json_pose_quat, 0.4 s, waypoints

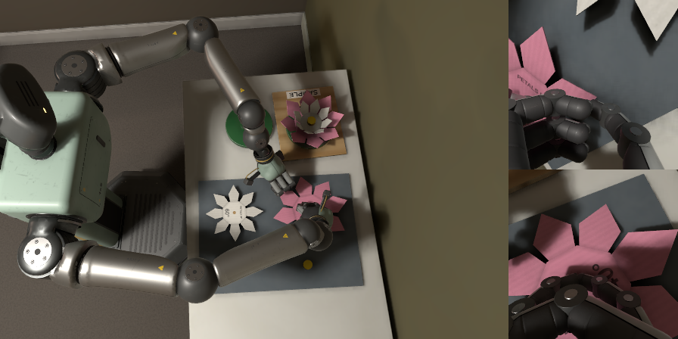R 740 -45 35, 12 51 -85, 97 -23 0, 0, tips 0 -22 138, 23 -40 43, 0 -12 141, -23 -40 40. L 625 21 25, 33 -40 -85, -53 66 -52, 0, tips 0 1 145, 23 -11 108, 0 -11 108, -23 -11 108. Base. Camera 553 -329 1291, -1 31 -95, 100 2 0
{"right": {"position": [0.740, -0.045, 0.035], "rotation": [0.171, -0.755, -0.596, -0.213], "gripper": 0.000, "thumb": [0.000, -0.022, 0.138], "index": [0.023, -0.040, 0.043], "middle": [0.000, -0.012, 0.141], "ring": [-0.023, -0.040, 0.040]}, "left": {"position": [0.625, 0.021, 0.025], "rotation": [0.094, -0.321, 0.907, -0.256], "gripper": 0.000, "thumb": [0.000, 0.001, 0.145], "index": [0.023, -0.011, 0.108], "middle": [0.000, -0.011, 0.108], "ring": [-0.023, -0.011, 0.108]}, "base": [0.000, 0.000, 0.000]}

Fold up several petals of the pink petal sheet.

{"right": {"position": [0.739, -0.047, 0.030], "rotation": [0.170, -0.756, -0.596, -0.211], "thumb": [0.000, -0.006, 0.136], "index": [0.023, -0.012, 0.022], "middle": [0.000, 0.000, 0.022], "ring": [-0.023, -0.009, 0.020]}, "left": {"position": [0.647, 0.006, 0.054], "thumb": [0.000, 0.001, 0.144], "middle": [0.000, -0.012, 0.109], "ring": [-0.023, -0.011, 0.109]}}
